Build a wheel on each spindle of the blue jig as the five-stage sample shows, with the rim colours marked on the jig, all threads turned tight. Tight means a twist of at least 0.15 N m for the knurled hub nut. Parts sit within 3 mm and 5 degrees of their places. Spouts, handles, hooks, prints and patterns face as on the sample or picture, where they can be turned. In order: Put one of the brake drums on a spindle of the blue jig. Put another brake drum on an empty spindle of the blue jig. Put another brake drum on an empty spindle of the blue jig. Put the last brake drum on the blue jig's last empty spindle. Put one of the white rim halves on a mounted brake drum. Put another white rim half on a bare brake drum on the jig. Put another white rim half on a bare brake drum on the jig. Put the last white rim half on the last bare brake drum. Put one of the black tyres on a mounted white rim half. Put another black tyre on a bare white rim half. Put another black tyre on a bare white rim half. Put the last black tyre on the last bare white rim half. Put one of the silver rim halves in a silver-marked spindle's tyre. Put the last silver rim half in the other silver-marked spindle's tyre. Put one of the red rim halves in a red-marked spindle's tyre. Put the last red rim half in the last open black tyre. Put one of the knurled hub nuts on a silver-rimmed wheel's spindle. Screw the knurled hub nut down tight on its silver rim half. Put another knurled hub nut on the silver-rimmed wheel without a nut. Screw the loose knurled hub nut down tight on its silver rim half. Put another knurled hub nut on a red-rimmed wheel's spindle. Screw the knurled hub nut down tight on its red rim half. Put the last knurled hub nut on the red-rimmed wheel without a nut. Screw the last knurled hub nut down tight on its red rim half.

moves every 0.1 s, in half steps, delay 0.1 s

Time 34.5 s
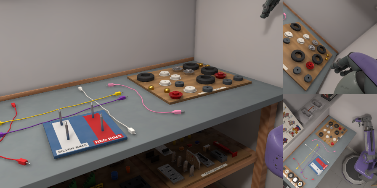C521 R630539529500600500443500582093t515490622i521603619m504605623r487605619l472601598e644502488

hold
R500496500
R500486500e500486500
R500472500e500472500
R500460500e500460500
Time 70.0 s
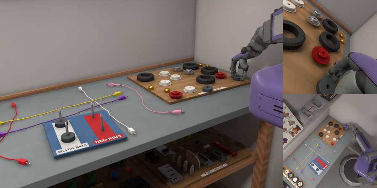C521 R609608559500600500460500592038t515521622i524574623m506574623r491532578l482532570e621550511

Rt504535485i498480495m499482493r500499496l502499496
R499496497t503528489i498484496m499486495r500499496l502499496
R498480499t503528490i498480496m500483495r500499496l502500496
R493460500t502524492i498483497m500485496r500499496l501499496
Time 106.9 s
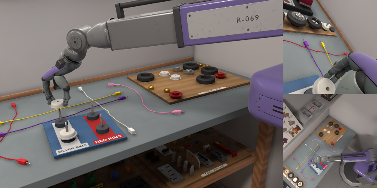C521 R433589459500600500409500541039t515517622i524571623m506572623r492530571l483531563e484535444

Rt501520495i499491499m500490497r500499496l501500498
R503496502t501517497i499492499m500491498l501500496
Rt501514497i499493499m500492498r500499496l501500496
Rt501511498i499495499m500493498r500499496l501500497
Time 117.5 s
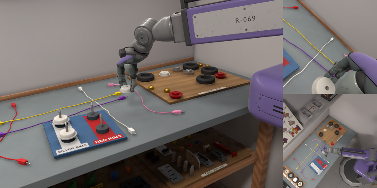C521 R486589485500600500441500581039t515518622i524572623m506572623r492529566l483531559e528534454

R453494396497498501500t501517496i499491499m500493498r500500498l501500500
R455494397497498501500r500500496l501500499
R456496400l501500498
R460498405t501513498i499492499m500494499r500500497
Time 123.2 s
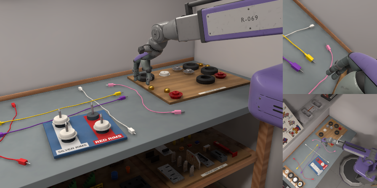C521 R502596526500600499440500580056t515512622i524583623m506583624r491531578l482532570e537540487

R543496599
R543496602503502499500
R544496600
R544496597
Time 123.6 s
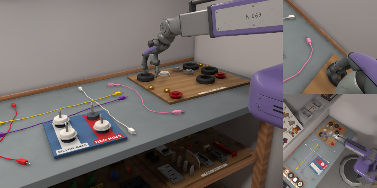C521 R511595547500600499441501581056t515512622i524583623m506583624r491531578l482532570e544540507

R544496600
R544498600
R544500600
R541508591502502501500
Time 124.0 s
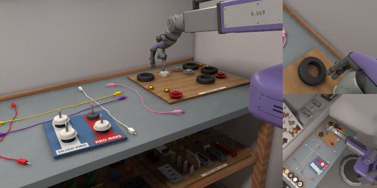C521 R520595568500600499441501581056t515512622i524583623m506583624r491531578l482532570e550540526

R535516580
R524522552
R514524530
R506514509
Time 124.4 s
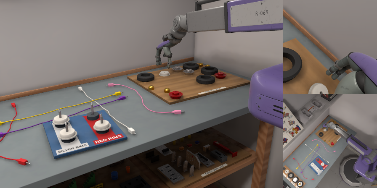C521 R527598585500600500442500581056t515512622i524583623m506583624r491531578l482532570e555543542

hold
R502498497
hold
hold
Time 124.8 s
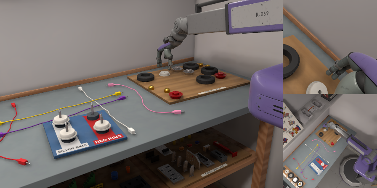C521 R528600586500600500442500581056t515512622i524583623m506583624r491531578l482532570e556545543

hold
hold
R499498497
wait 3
R504506498
R504516498
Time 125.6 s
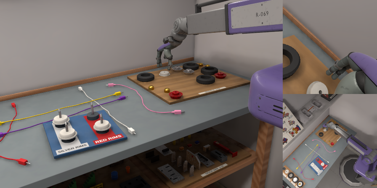C521 R527600586500600500442500581056t515512622i524583623m506583624r491531578l482532570e556545542

R504524498
R503526499t500502500i500501500m500497500
R503522499t500505500i500498500m500494500
R503516499t500508500i500494500
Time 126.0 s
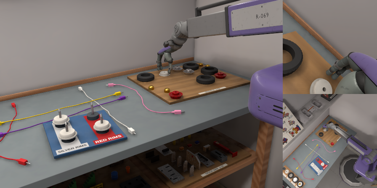C521 R528605586500600500442500581055t515513622i524583623m506583624r491531578l482532570e556549542

R501508498t500508500i500491500m500494499
Rt500502500i500496500m500497499
Rt501508498i499498500m500491498r500500498l501500499
Rt502525492i499490499m500483496r500499496l501500497
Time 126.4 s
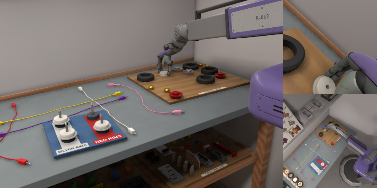C521 R528608586500600500442500581042t515520622i524576623m506576623r491531578l482532570e556552542

Rt504539483i498481497m499476492r500499496l502499496
Rt503535485i498483497m499478492r500499496l502499496
R501496498t502531489m499478493r500499496l502500496
R501480498t501522493i499489498m500482495r500499496l501500496
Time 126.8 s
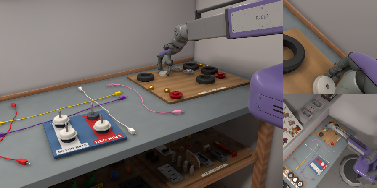C521 R528608586500600500442500581036t516523621i524575623m506574623r491530574l483531566e556552542

R499460494t500515496i500493499m501486497r500499496l501499496
R489438477500498500500t499512497i500495499m501489497r500499496l501499496
R477430458500496500500t499509498i499498500m500491498r500499496
R463440435500494500500t499507499i499499500m500492498r500499496
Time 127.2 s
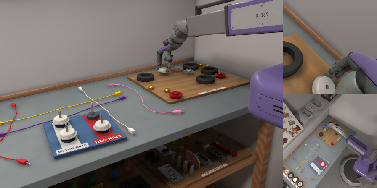C521 R527603585500600500442500581037t516521622i524574623m506573624r492529571l483530561e555545541

R452462417500494500500t500506499i499500500m500493499r500500497l500501500
R447478407500494500500t500505499m500494499r500501498l500501502
R444488404497492501500r500501500l500501504
R445494405497492501500r500501501
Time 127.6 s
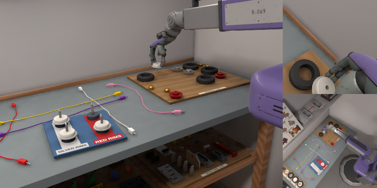C521 R517592568500600501438500579039t515519622i523575623m506573624r492529567l483531559e548538526

R445494405500492500500t500509498i500499500m500493498
R445494405500492500500t500511498i500498500m500492498r500500497l501500500
R445494405499492502500t500512498i500497500m500491498r500499496l501500498
R445494405499492502500l501500497
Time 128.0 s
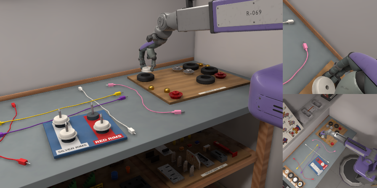C521 R505591548500600500434500575039t515520622i523575623m506573624r492530569l483531561e540536509

R445494405500492500500t500510498m500491497r500500496
R445492405498492499500t499507499i500499500m500492498
R447492407497492501500t499506499m500493498r499500499l500500502
R445494405499492502500t499505499i500501500m500494498r499500501l500500504
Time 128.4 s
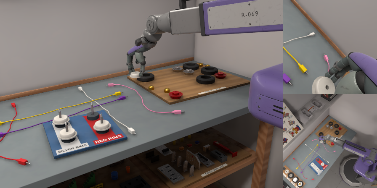C521 R493590529501600500430500571039t515520622i524574623m506573624r492529566l483531558e531535493

R445494405499492502500t500504499r499500503l500500505
R445494405499492502500m500495499r500501504l500501506
R447492407499492502500t500505499i500499500r500501503
R447494407500492500500t501511498i500497499m500493498r500500501
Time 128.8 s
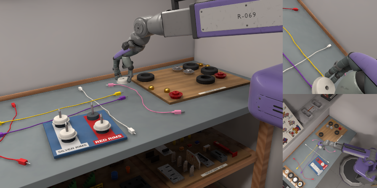C521 R481589509500600500426500567040t515519622i524575623m506573624r492529570l483531562e523534477

R445494405500492500500t501513498i500496500m500492498r500499496l501500498
R444494407497492501500t501512498l501500496
R446494408497492501500t500513497m500491497
R450496413499494502500t500510498i499497499r500499496l501500497
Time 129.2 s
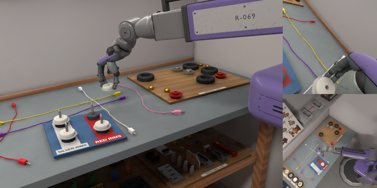C521 R469588489500600500422500563038t515520622i524574623m506573624r492529569l483531561e514534461

R457498422499494502500t500507499i499499500m500492498r500500496
R468502441t500506499m500494498r500501498l501500501
R479506461500496500500r500501500l501500503
R492504483t500506499i500499500r499501502l501500504
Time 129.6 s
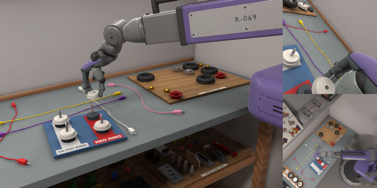C521 R460588473500600500420500560039t515519622i523574623m506573624r492529566l483531558e507534449

Rt500505499i500500499m500494499r499500502l500500504
R502498501497500501500t500504499m500495499r499500503l500500504
Rr500500503l500500504
Rt500507499i500499500m500494499
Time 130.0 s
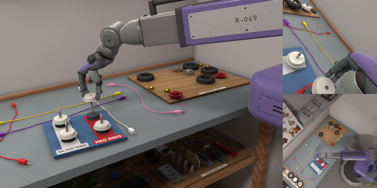C521 R458589471500600500419500559040t515519622i523575623m506573624r492529570l482531562e506534448

Rt501511498i500497500m500493498r500500498l501500500
R503498499t501513498m500492498r500499496l501500497
R504498500r500499496
Ri499497500m500491498r500499496l501500497
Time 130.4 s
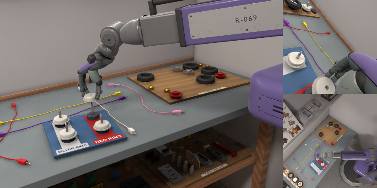C521 R458589471500600499419500559039t515520622i524574623m506573624r492529571l483531563e506534448

Ri499496500r500499496l501500497
Rt500510498i500497500r500500496l501500497
Rt500508499i500498500m500492498
Rt500506499i500499500m500493498l501501501
R502504501t500505499m500494498r499501501l501501503
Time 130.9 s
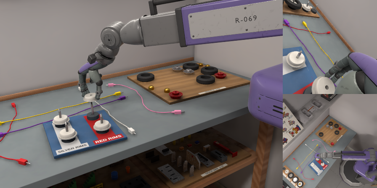C521 R458589471500600500419500559039t515520622i524574623m506573624r492528565l483530558e506534448

R499512502r499501503l500500504
R499520502t500505499i499500500m500495499r499501503l500500505
R499522502t500505499r500501503l500500505
R502522501t500506499
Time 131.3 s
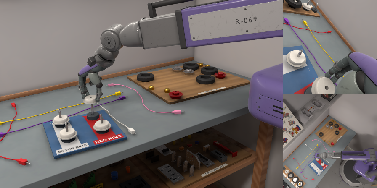C521 R458592471500600500419501559039t515519622i524574623m506572624r492529569l483531561e505537448

R502522501i500499500
R503526499t500507499m500494498
R503532499l501500500
R503534499t500503500m500497500
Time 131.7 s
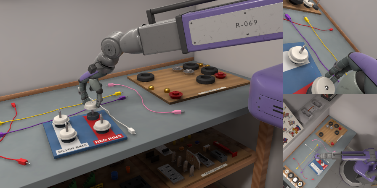C521 R458597471500600500419501559040t515519622i523575623m506572624r492530571l482531564e505541448

R502528501t500499500i500501500m500500501l499500500
R502518501m500501500l500500501
Rt500499500i500501500
Ri500502500m500501499l501500500
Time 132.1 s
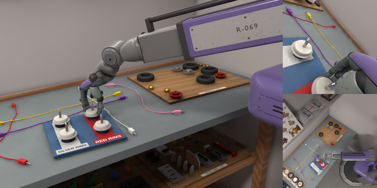C521 R458603471500600500419500559042t515517623i523575623m506573625r492530571l482531564e505546448

Rt500499500m500502500
Rt500496500i500505500m500506500r500500501
Rt500493500i500507500m500513499r500501503l500501502
Rt500495500m500510499r499500504l500501505
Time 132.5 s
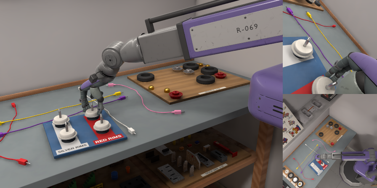C521 R458603471500600500419500559046t515516623i523578623m506576624r492530571l482531564e505546448

Rt500498499m500503499r499500504l500501506
Rr499501503l500501504
R506492506t500497500i500504500m500502500r500501502
R510480518t500493500i500507499m500506500l500501502
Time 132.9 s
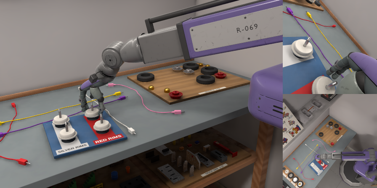C521 R458603471500600500419500559057t515512622i523583623m506584623r491531577l482531569e505546448

R522472541t500490500i500509499m500510500
R534474568502502501500t500489500i500510498m500511500
R543480587t500489500i500510498m500511500
R547486599500502500500t500492500i500507498m500508500
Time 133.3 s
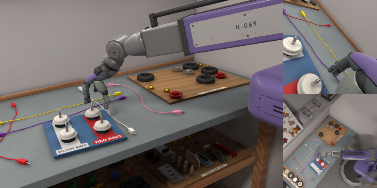C521 R462599479500600500420500559077t515501622i523593622m506594623r491532578l481532570e508543455

R549490603500502500500
R551492604500504500500
R550494601
R549494600
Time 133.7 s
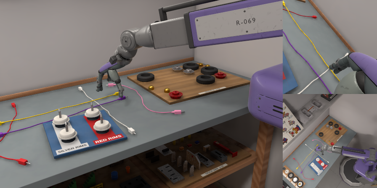C521 R472597500500600499421500561092t515494622i523600620m506602623r491532578l481532570e516541472

R549494603503502499500
R551492604502504501500
R549494603
R550494601500504500500
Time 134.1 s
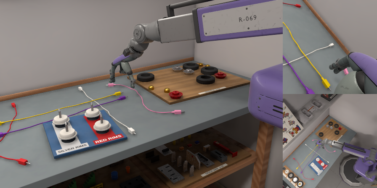C521 R482596522500600500422500562092t515494622i523600620m506602623r491532578l481532570e523541490

R549494603
R550494601
R550494601503502499500
R549496603
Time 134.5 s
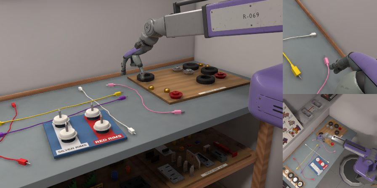C521 R492595543500600499423500563092t515494622i523600620m506602623r491532578l481532570e531540509

R548502598500504500500
R545510591
R536518571
R522524544503502499500
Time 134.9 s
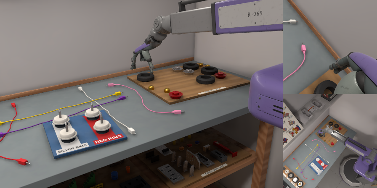C521 R501596564500600499424500565092t515494622i523600620m506602623r491532578l481532570e538541528

R511520521
hold
R503500499
hold
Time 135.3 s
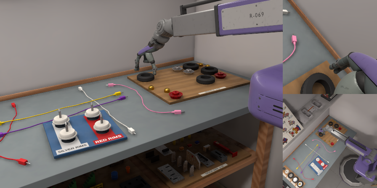C521 R504600570500600500424500565092t515494622i523600620m506602623r491532578l481532570e540545533

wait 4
R501496498
hold
R501498498
hold
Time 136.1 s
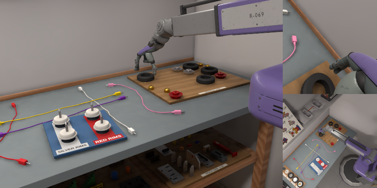C521 R504600570500600500424500565092t515494622i523600620m506602623r491532578l481532570e540545533

hold
R503506499
R504516498
R504522498
R501524498t500501500i500499501m500498500
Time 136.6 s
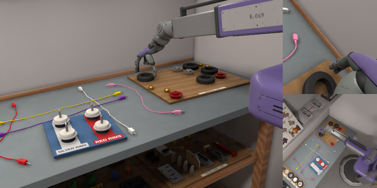C521 R504603570500600500424500565092t515494622i523600620m506602623r491532578l481532570e540547533

R501522498t500505500i500496501m500495500
R501516498i500496501
R503506499t500505500i500497501m500495500
Rt500505500m500495500
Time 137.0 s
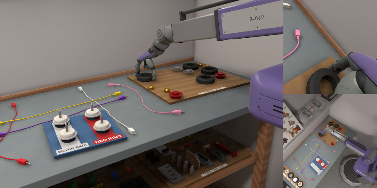C521 R504607570500600500424500565084t515498622i523596621m506597623r491532578l481532570e540551533

Ri500498501
Rt500503500i500496501m500497500
Rt500507501i500497501m500496500l501500500
Rt501523500i500491502m500489500r500499496l501500497
R501494498t502535496i499485502m500483499l502499496
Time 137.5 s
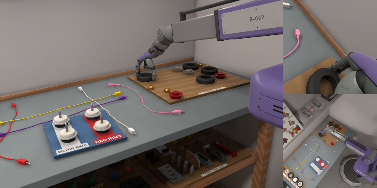C521 R504607570500600500424500565077t515502622i523594622m506593623r491532578l482532570e540551533

R501480498t502531497i499487502m500485499r500499496
R500460493t502529497r500499496l502500496
R491440476500498500500t501525498i499489502m500487499r500499496l501499496
R482428454500496500500t501522498i499491501m500488499r500499496l501499496
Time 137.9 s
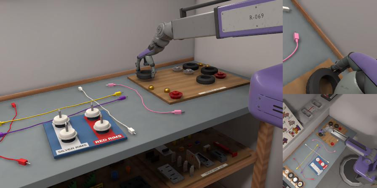C521 R504602569500600500424500565074t515503623i524593622m506592623r492530573l483531565e539548532

R471440428500496500500t501520498i499492501m500490499r500499496l501499496
R462460409500494500500t501519499i499493501m500491500r500499496l501500496
R457478401499494502500t501517499i500494501m500492500r500499496
R457488398499492502500t501513500i500496501m500494500r500499496l500500498
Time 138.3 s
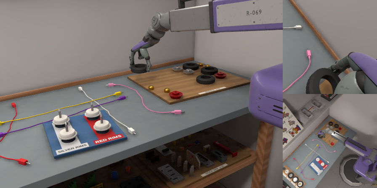C521 R497592553500600500422500563075t515502622i523593622m506592623r492529569l483530559e535538520

R458492399500492500500t500511500i500497501m500495500r500500496l500501498
R458494397500494500500t500510500
R457494398498494499500m500496500r500500497
R456492396497492501500i499497501
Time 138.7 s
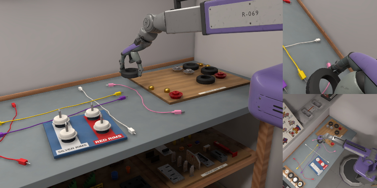C521 R488590532500600501419500559076t515502622i524594622m506592623r492529565l483531556e529536502

R457492398499492502500r500500498
R458492399499494502500
R458492397500494500500
R458492397500492500500t501512500i500496501m501494500
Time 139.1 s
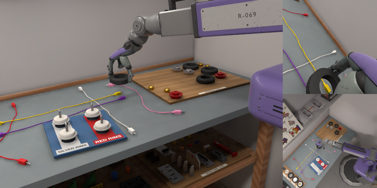C521 R478589511500600500417500555076t515502622i523594622m506592623r492529564l483531556e523535484

R458492397499492502500
R459492402497494501500
R458492399497494501500
R457492398499492502500t500511500
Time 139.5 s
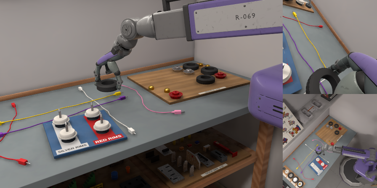C521 R469588490500600500414500551076t515502622i524594622m507592623r492529564l483531556e516534467

R458494399500492500500
R458492399500494500500
R458492399497494501500
R457492398497492501500
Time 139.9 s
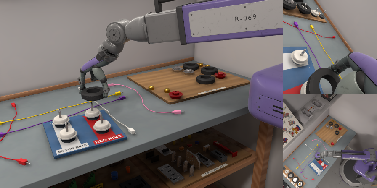C521 R459587468500600501412500547076t515502622i524594622m507592623r492529564l483531556e509533450

R458494399499492502500
R458494399499494502500
R461498406499494502500
R464502417500494500500
